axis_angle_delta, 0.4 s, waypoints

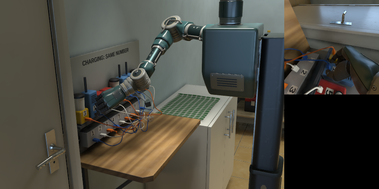R 566 45 184, 79 -1 -61, 1 100 0, 12, tips 15 27 124, 16 66 125, 7 43 74, -10 40 66, -21 39 60. Base. Camera -146 1043 625, 43 -85 -29, -90 -44 -3

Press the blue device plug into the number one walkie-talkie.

position: 0.3 0.0 -0.3; rotation: 0.66 -0.27 0.71 0.1; gripper: 1.2; thumb: 0.0 0.1 0.0; index: 0.0 -0.1 0.0; middle: 0.0 0.0 -0.1; ring: 0.0 0.0 0.0; little: 0.1 0.0 0.0
base: 0.0 0.0 0.0
